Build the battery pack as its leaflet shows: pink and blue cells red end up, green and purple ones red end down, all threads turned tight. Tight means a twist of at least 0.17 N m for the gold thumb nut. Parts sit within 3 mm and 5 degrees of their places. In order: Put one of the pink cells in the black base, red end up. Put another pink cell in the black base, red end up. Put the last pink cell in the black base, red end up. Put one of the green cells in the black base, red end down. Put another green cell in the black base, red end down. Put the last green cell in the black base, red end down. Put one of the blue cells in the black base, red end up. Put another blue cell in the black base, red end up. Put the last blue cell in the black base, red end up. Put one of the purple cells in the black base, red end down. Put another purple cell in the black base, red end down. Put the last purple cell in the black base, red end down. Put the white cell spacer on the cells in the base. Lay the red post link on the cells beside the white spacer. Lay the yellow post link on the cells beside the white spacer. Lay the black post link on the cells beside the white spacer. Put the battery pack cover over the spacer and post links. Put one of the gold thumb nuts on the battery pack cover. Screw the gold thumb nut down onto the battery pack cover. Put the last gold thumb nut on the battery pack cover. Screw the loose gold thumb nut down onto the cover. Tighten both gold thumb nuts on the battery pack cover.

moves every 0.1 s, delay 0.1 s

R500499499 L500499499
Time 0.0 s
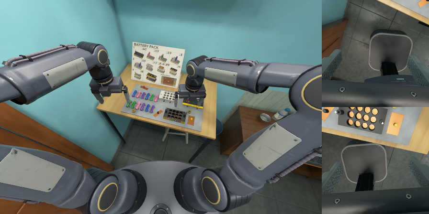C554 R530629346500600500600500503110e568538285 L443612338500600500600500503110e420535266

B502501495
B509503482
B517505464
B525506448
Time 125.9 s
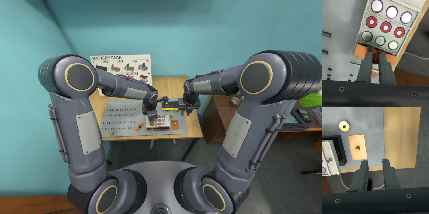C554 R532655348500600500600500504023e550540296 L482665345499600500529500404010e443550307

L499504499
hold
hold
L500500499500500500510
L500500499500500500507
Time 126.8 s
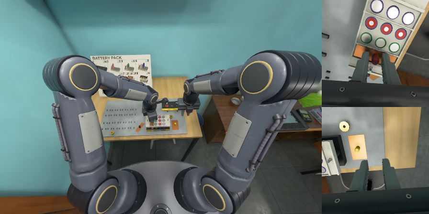C554 R532655348500600500600500505023e550540296 L481666345499600500529500404017e443550307

R491499498500490500500 L491479497501496500507
R484520496500480500500 L476477492501490500500
R479537495500474500500 L460482487500485499500
R477543496500473500500 L448489484500480499500
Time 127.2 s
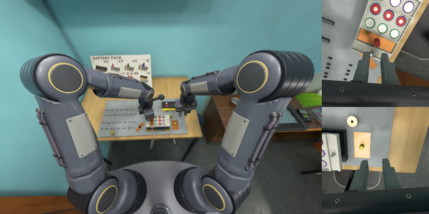C554 R524664347500600500594500535023e547543301 L469657341500600500545500411024e436544298

R481535496500477500500 L447495484500479500500
R486525497501483500500 L450496484499480500500
R492514498501490501500 L459497486500484500500
R497506498 L470498489500488501500
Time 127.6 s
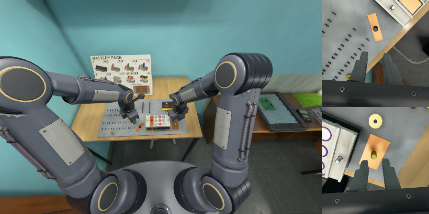C554 R519674346500600500584500554023e542549310 L450656335501600500567500426024e426540288

L483498494500493501500
L494499498
hold
hold
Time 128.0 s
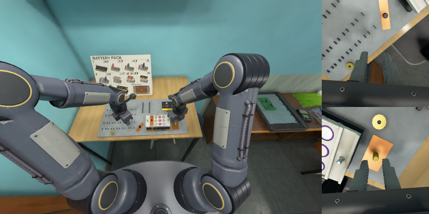C554 R520674346500600500584500554023e543550310 L447655335500600500570500428024e425539286

L500499499
R500502499
R500508499
R500514500
R500517500
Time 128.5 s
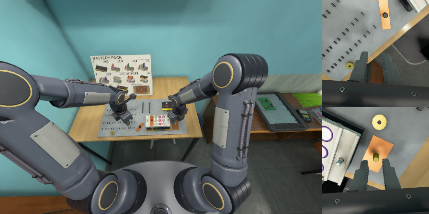C554 R519677347500600500584500554023e541551312 L447655335500600500570500428024e425539286

R500516499
R501513499
R501509499
hold
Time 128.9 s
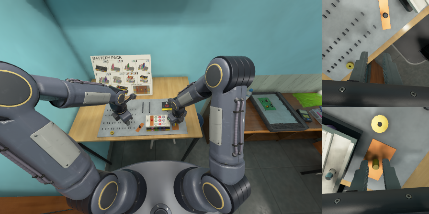C554 R520683346500600500584500554023e539555316 L447655335500600500570500428024e425539285

hold
R500499499
hold
R500499499500500499477
hold
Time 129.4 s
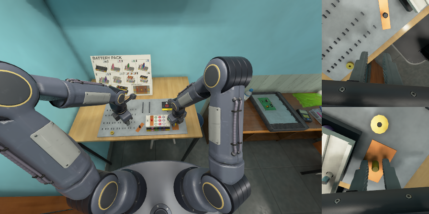C554 R520683346500600500584500554023e539555316 L447655335500600500570500428024e425539285

R500499499500500500500
hold
hold
hold
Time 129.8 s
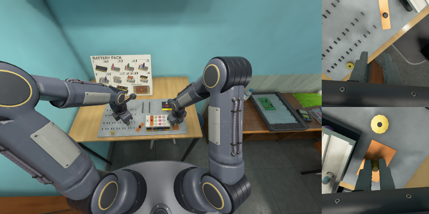C554 R520683346500600500584500554011e539555316 L447655335500600500570500428024e425539286

R500495499
R500487499
R500474499
R500460499
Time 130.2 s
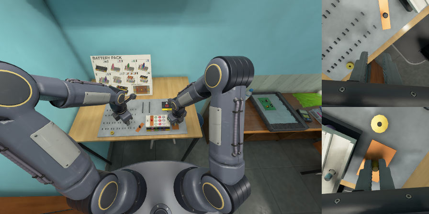C554 R520678346500600500584500554011e541552312 L447655334500600500570500428024e425539285

R497450499
R493445499
R479457498
R460477498
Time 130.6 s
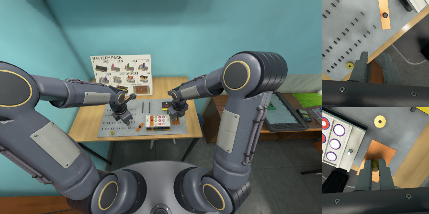C554 R517659346500600500584500554011e545543300 L447655335500600500570500428024e424539286

R448497497
R449508498
R458509497
R471506497
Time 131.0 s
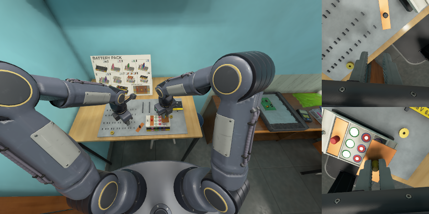C554 R495659345501600500584500554011e533546303 L447655335500600500570500428024e425539285

R484503498
R494501499
hold
hold
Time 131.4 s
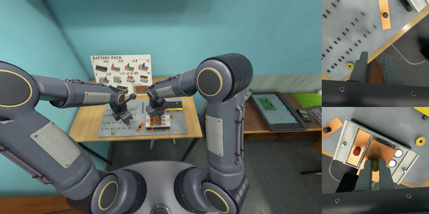C554 R491660345500600500584500554011e530547304 L447655335500600500570500428024e425539286

hold
R502505500
R503510500
R503512499
R501509499
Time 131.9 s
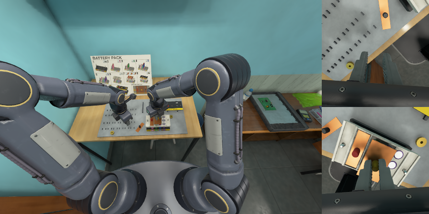C554 R491663345500600500584500554011e529548305 L447655335500600500570500428024e425539285

R501508499
R501507499
R501504499
hold
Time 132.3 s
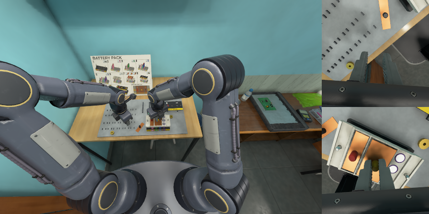C554 R491666345500600500584500554011e528549307 L447655335500600500570500428024e425539286

hold
hold
R500500500500500500510
R500500500500500500506
hold
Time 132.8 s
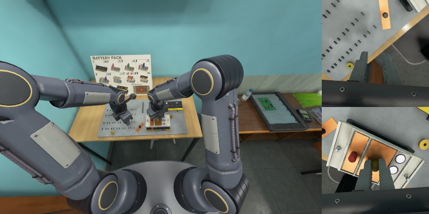C554 R491666345500600500584500554011e528550307 L447655335500600500570500428024e425539286

R501500499
hold
hold
R500495499 L502496500
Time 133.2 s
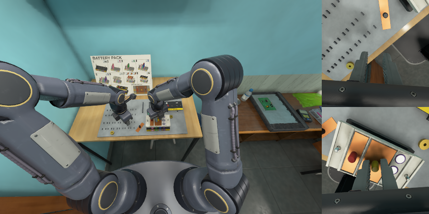C554 R491666345500600500584500554017e528550307 L447655335500600500570500428024e425539286

R501486500500499500500 L505491501
R506479507500494500540 L511500504
R516478519500484500540 L519521509
R526483531500474500540 L524537512
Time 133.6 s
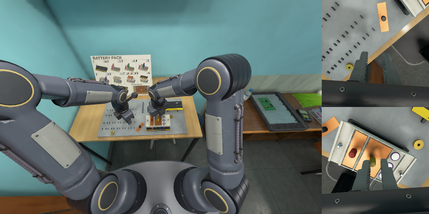C554 R495658351500600500575500566029e533548306 L453660338500600500570500428024e427541290

R533490540500467500540 L525542513
R536495544500464500540 L522536510
R537497545500463500540 L516525506
R535497543500464500529 L509514504
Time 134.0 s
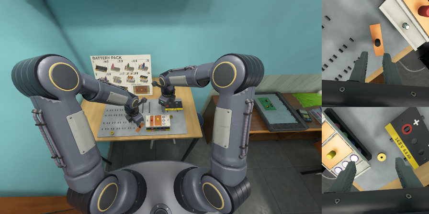C554 R510656370500600500532500595087e545553314 L460673341500600500570500428024e436548305

R531497539500467500500
R525497532501473500500
R518498522501481500500
R510499511500489500500
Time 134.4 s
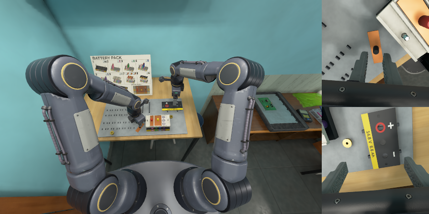C554 R519655381500600500500500600094e552560320 L461674342500600500570500428024e437549306

R504499504
hold
R499499499501500500500
hold
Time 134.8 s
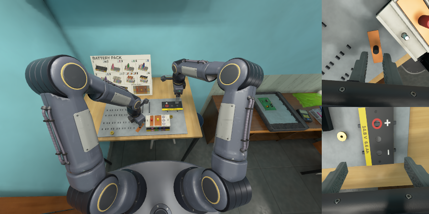C554 R520655383500600500496500600094e553561321 L461674342500600500570500428024e437549306

hold
L500505499
L500512499
L500516499
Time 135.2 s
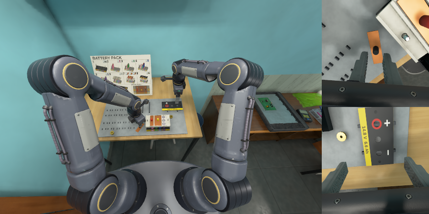C554 R520655383500600500496500600094e553561321 L461677342500600500570500428024e438551308

L501517499500499500500
L500514499
L500511499500500500500
L500506499
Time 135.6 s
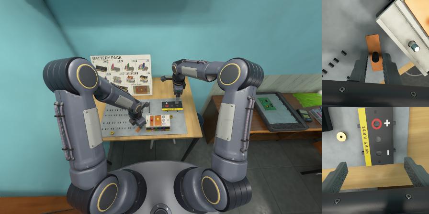C554 R520655383500600500496500600094e553561321 L461683342500600500570500429024e440554312

hold
hold
L500499499500500500476
hold
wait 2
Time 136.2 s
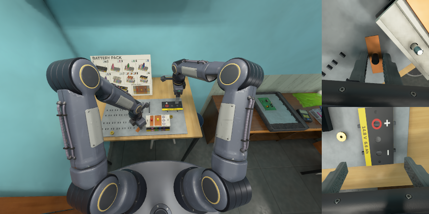C554 R520655383500600500496500600094e553561321 L461683342500600500570500429013e440555312

hold
hold
L500498499
L500491499
L500480500
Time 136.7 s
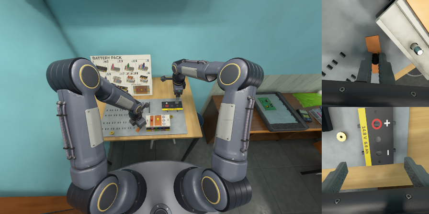C554 R520655383500600500496500600094e553561321 L461683342500600500570500429010e440554311

L500465500
L501453499
L506447499500498500500
L514447500500494500500
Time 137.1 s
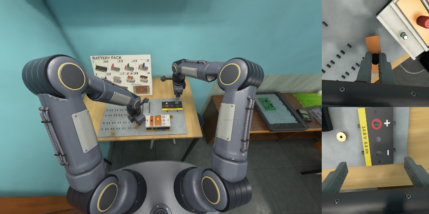C554 R520655383500600500496500600094e553561321 L462664342500600500571500429010e435545299

L532462502500487500500
L550480504500480500500
L560495505500476500500
L561501505500475500500
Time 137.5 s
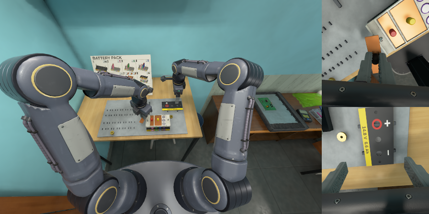C554 R520655383500600500496500600094e553561321 L477653343500600500584500446010e444543297

L556505504500477500500
L546507503500480499500
R500499499 L529512501500487499500
L513515500500494499500
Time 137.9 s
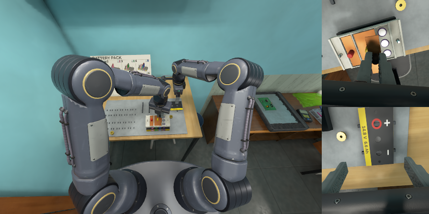C554 R520655383500600500496500600094e553561321 L499657345499600499597500476010e460547301

L503510500
hold
hold
hold
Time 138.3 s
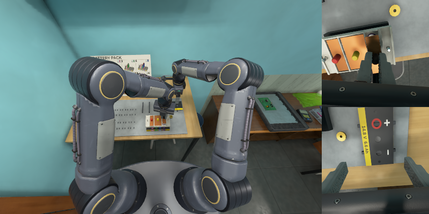C554 R520655383500600500496500600094e553561321 L500660345500600499597500478010e461548303

L499504499500499500500
L499509499
L500512499
L500510499
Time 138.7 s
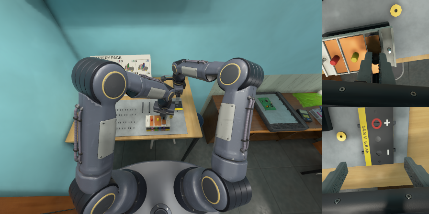C554 R520655383500600500496500600094e553561321 L500663345500600499598500479010e462550304

L499509499
L499507499
hold
hold
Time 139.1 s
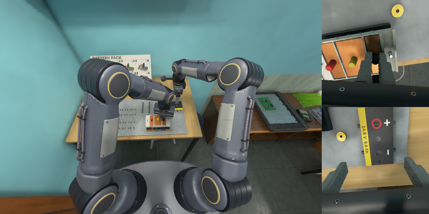C554 R520655383500600500496500600094e553561321 L500666345500600499598500479010e463551305

hold
L500500499500500500510
L500500499500500500507
hold
hold
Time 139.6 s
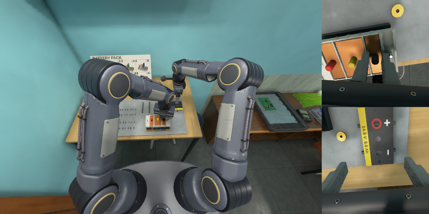C554 R520655383500600500496500600094e553561321 L500666345500600499598500479017e463551305

R499496499 L499494499
R498491499 L499485499
R496498500 L495473498500498500517
R494516502 L488462497500496500500
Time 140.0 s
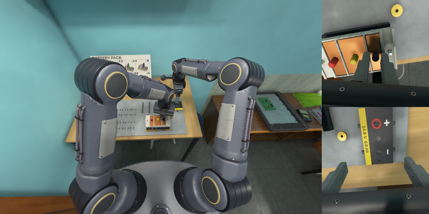C554 R519654383500600500496500600094e552560320 L499660345500600499598500480017e461548303

R493532502 L472468495500491500500
R493536502 L454490492500486500500
R494532502 L441508489500482500500
R495521502 L441516488500481500500
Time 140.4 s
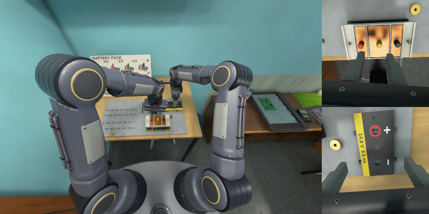C554 R517668384500600500496500600094e549567326 L482655342501600500600499498034e450542295

R498511500 L441517488500481501500
R499504499 L439518488500481501500
L439518489500481500500
L441518489500481500500
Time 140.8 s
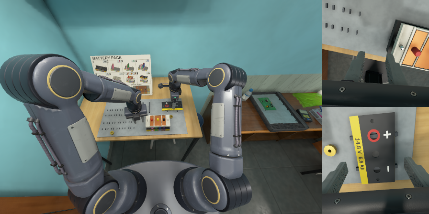C554 R516671384500600500496500600094e549569327 L457662338501600500597500526034e440541294

L440518488500481501500
L441517488500482501500
L443517489500482501500
L448516490501483500500
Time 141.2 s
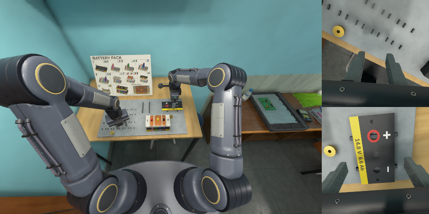C554 R516671384500600500496500600094e549569327 L429671333500600500584500554034e430543295

L458513492501487500500
L470509494500491501500
L482505496500494501500
R501500499
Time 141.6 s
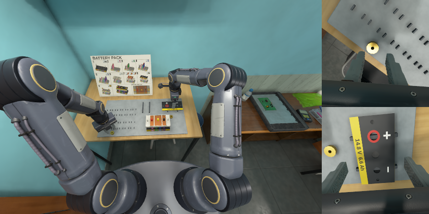C554 R516671384500600500496500600094e549569327 L418675331500600500577500564034e424545296

hold
hold
hold
hold
hold
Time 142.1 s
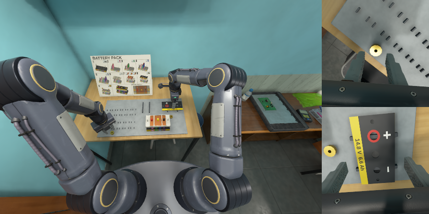C554 R516671384500600500496500600094e549569327 L418675331500600500576500564034e424545296

hold
L501499500
hold
L501499499
hold
R500500499 L500500499
R500506499 L501505499
R501514499 L501511499
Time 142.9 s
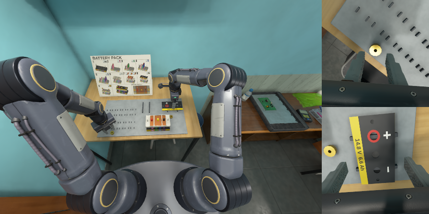C554 R516672384500600500496500600094e549570328 L418675331500600500577500564034e424546297

R501520500 L501515499
R501522499 L500517500
R500519499 L500515499
R501514499 L500511499
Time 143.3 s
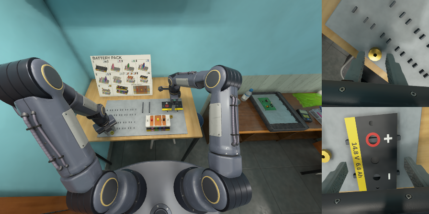C554 R516681384500600500496500600094e548574330 L418683331500600500576500564034e423550303

R501507499 L501506499
hold
hold
R500499499
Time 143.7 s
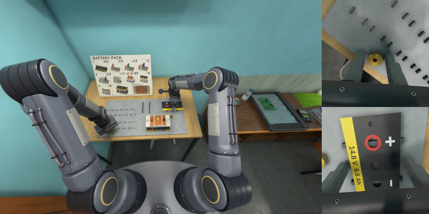C554 R516683384500600500496500600094e548576331 L418684331500600500576500564034e423552305

R500499499500500500460 L500499499
R500499499500500500460
R500499499500500500460
hold
R501500499500500500460
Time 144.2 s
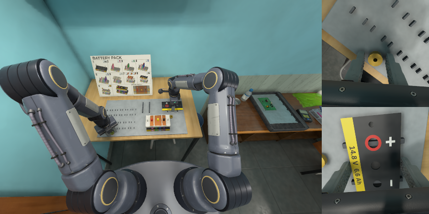C554 R516683384500600500496500600080e548576331 L418684331500600500577500564034e423552305

R501500499500500500490
R501498499500500500490
R501492499500500500490
R500482499
R496470494
